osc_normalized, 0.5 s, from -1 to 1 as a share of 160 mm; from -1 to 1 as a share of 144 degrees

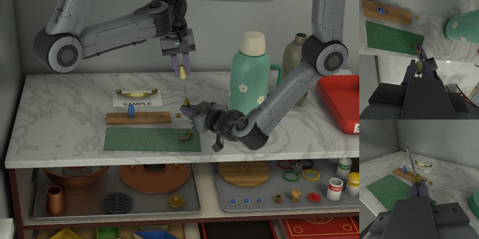R 217 58 107, 76 61 -21, 65 -73 21, 7. L 195 79 253, 12 -17 -98, 9 -98 18, 21. Base. Camera -1371 81 1043, 85 0 -52, 2 -100 3

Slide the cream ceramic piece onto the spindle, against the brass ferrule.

[0.000, 0.000, 0.000, 0.000, 0.000, 0.000, 1.00, 0.010, -0.011, -0.081, 0.003, -0.001, 0.000, 0.71, 0.000, 0.000, 0.000]
